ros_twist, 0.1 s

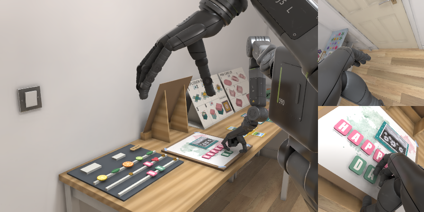R 53 -494 18, -7 5 -100, 78 -62 -9, 30, tips 16 16 108, 16 77 108, 6 44 66, -10 42 58, -22 40 53. L 417 284 495, 0 0 -100, -100 0 0, 96, tips 15 12 123, 21 -106 124, 4 -106 125, -13 -107 122, -28 -104 102. Base. Camera 473 798 609, -4 -96 -27, -100 5 0

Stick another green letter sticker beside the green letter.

right_twist: {linear: {x: -0.007, y: 0.003, z: -0.012}, angular: {x: 0.00, y: 0.00, z: 0.00}}
right_gripper: {position: 0.030}
right_thumb: {thumb_x: 0.000, thumb_y: 0.000, thumb_z: 0.000}
right_index: {index_x: 0.000, index_y: 0.000, index_z: 0.000}
right_middle: {middle_x: 0.000, middle_y: 0.000, middle_z: 0.018}
right_ring: {ring_x: -0.009, ring_y: 0.016, ring_z: 0.029}
right_little: {little_x: 0.000, little_y: 0.000, little_z: 0.000}
left_twist: {linear: {x: 0.000, y: 0.000, z: 0.000}, angular: {x: 0.00, y: 0.00, z: 0.00}}
left_gripper: {position: 0.096}
left_thumb: {thumb_x: 0.000, thumb_y: 0.000, thumb_z: 0.000}
left_index: {index_x: 0.000, index_y: 0.000, index_z: 0.000}
left_middle: {middle_x: 0.000, middle_y: 0.000, middle_z: 0.000}
left_ring: {ring_x: 0.000, ring_y: 0.000, ring_z: 0.000}
left_little: {little_x: 0.000, little_y: 0.000, little_z: 0.000}
cmd_vel: {linear: {x: 0.000, y: 0.000}, angular: {z: 0.00}}
